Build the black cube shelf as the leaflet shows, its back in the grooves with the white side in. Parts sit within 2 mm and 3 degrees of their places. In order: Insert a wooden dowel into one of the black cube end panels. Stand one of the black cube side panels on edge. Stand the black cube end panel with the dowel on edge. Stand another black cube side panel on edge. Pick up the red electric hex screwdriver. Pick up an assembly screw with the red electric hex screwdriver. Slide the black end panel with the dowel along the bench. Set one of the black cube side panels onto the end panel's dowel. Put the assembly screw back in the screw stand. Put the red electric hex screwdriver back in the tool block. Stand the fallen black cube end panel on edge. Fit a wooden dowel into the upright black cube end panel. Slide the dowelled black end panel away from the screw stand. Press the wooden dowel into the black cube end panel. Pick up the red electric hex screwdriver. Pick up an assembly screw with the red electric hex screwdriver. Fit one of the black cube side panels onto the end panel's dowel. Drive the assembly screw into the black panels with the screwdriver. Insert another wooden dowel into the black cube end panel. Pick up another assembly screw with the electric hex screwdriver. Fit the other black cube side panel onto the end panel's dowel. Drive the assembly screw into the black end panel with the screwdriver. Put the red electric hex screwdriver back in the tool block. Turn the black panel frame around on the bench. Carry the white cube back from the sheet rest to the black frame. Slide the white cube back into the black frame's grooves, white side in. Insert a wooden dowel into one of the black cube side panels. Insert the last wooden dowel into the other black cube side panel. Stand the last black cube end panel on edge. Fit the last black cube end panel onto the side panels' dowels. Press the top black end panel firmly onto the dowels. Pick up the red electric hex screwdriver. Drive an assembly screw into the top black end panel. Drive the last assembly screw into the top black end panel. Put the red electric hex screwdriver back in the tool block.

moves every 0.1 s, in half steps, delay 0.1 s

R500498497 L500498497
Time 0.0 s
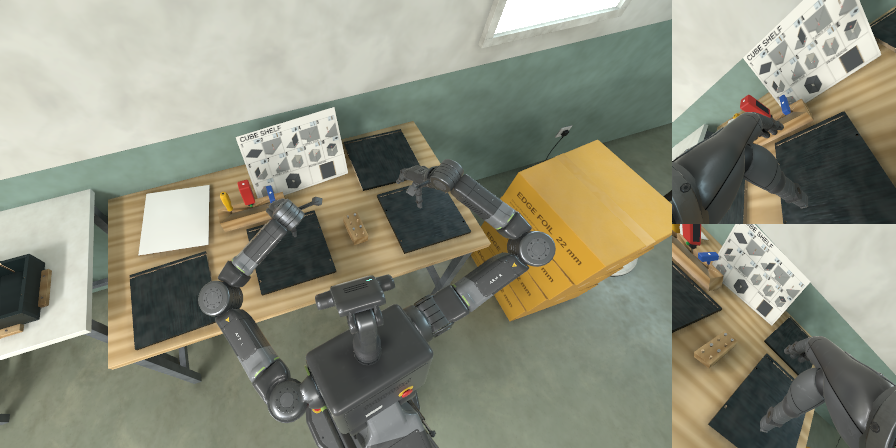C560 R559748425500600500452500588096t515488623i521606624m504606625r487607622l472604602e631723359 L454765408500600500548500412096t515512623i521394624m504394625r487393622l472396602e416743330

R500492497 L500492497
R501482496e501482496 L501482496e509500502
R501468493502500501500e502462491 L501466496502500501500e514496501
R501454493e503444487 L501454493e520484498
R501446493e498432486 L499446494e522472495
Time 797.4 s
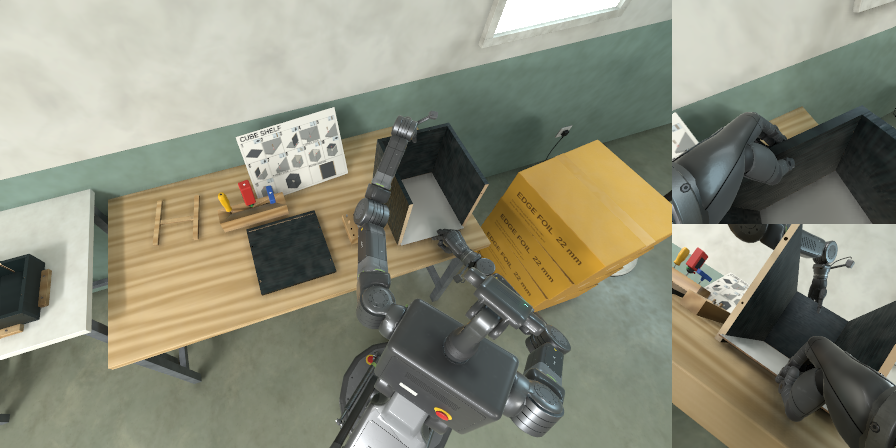C560 R595817418453567557463426557000t521544580i517547624m506543575r490540566l477539560e663794309 L571755495542590510521501402009t515465624i520441625m503442625r487443622l473444609e526754406

R498498509
hold
hold
hold
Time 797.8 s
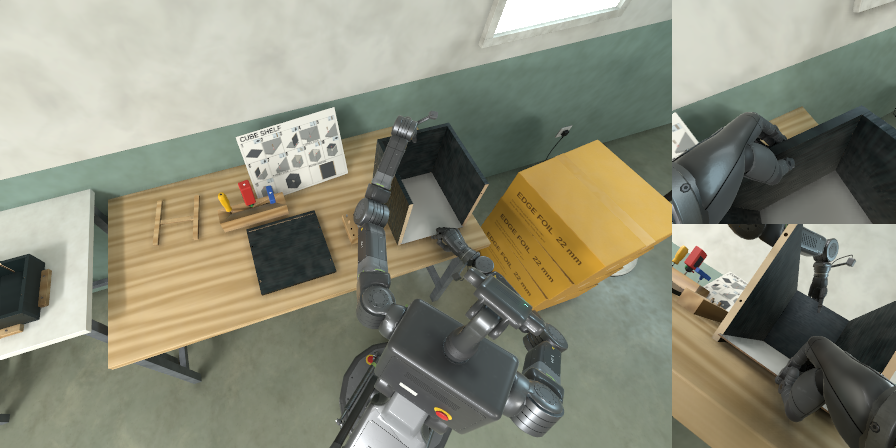C560 R594817420453567557463426557000t521544580i518545624m506543575r490540566l477539560e661794311 L571755495542590510521501402009t515465624i520441625m503442625r487443622l472444609e526754406

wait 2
Ll500502499
Ri499504501
hold
R501496496 Lt502472488i500516494m501508497r501504498
R502496491i499505502 Lt500495498i500503499m500501499r500501500l501500500
R504496483i499504501 Lt500501500i500499500m500499500r500499500l500499500
R507496472i500502501 Lt500501500i500498500m500498500r500498500l500498500
R510492462 Lt500501500i500498500m500498500r500498500l500497500
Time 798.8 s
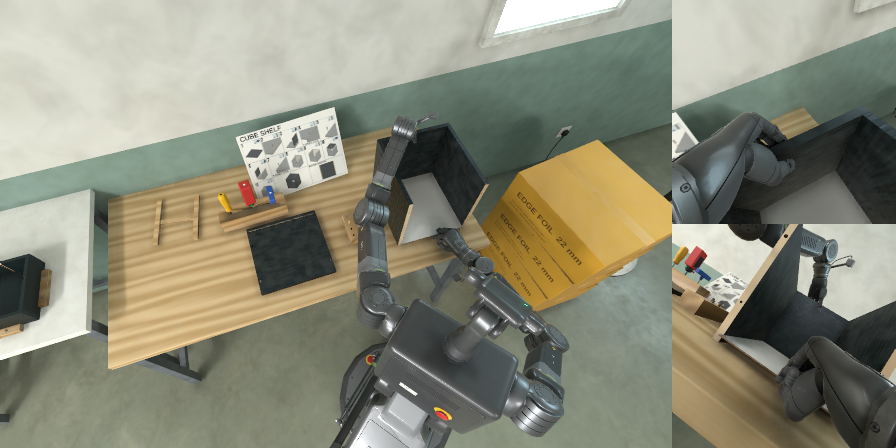C560 R594817419453567557463426557000t521544580i517547624m506543575r490540566l477539560e663793310 L571755495542590510522501402012t515467624i520440625m503441625r487442622l472444609e526754406

R514488454i500501500 Lt500501500i500498500m500498500r500497500l500497500
R515482450 Lt500507500i500493500m500493500r500492500l500491500
R515480450 Lt500512500i500488500m500488500r500487500l499488501
R515478453i500499500 Lt500511500m501489500r501489500l499488501
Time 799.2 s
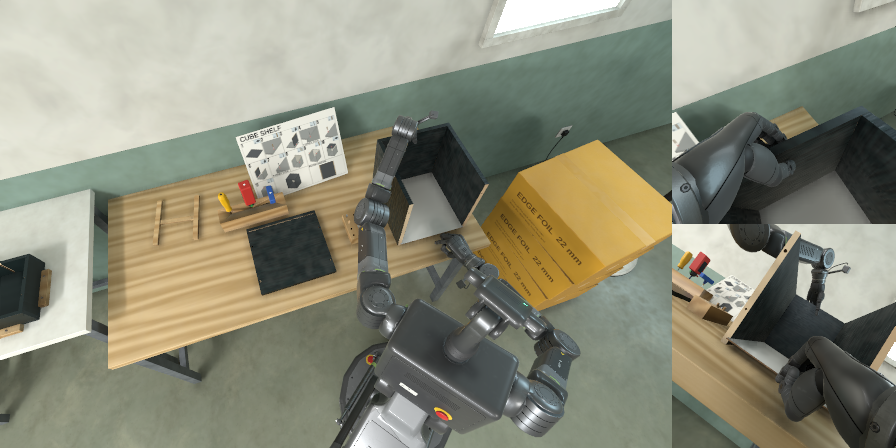C560 R597815411453567557463426557000t521544580i517548624m506543575r490540566l477539560e669792304 L571755495541590510522501402019t515470624i520436625m503437625r487437622l472439609e526753406

R511482460i500498500 Li501495500r501493500l500490500
R508486471i500499500
Ri500501500
hold
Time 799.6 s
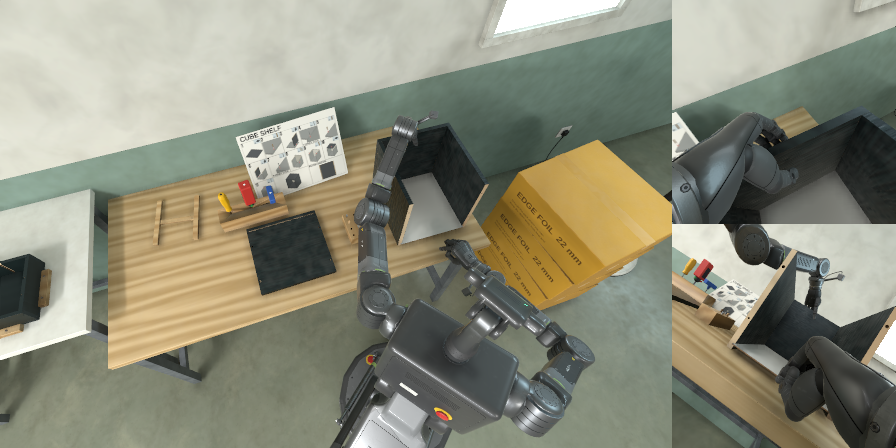C560 R599812403453567557463426557000t521544580i517547624m506543575r490540566l477539560e675789299 L571755495541590510522501402039t514480624i521426625m504426625r488426622l472425609e526753406

hold
R500494497i500502501 L501494496
R500484497i500502501e496492499 L499482494e504486498
R501472498e491478495 L499466494e509470492
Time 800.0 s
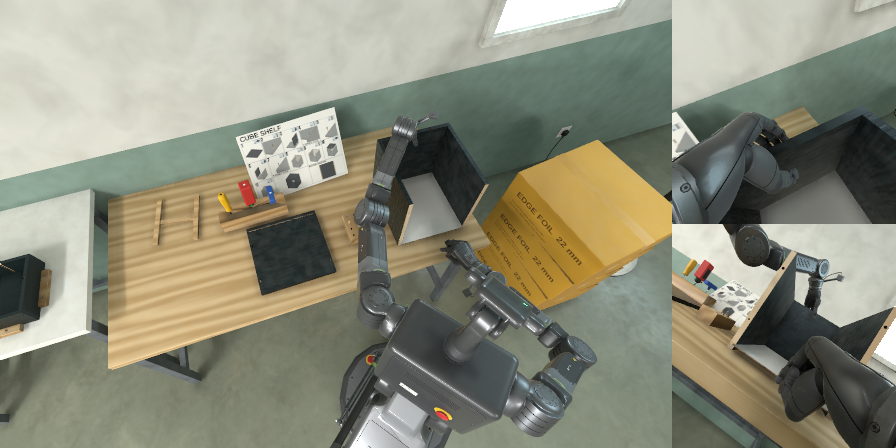C560 R599812403453567557463426557000t521544580i518546624m506543575r490540566l477539560e676788299 L571755495541590510522501402040t514481624i521426625m504426625r488426622l472424609e526753406

R501456498e485464493 L499450494e513450487
R500446497e485452493 L499444494e516440487
R498438496e491442495 L499438494e518432487
R500444497e490446497 L500444497500500500500e516434487
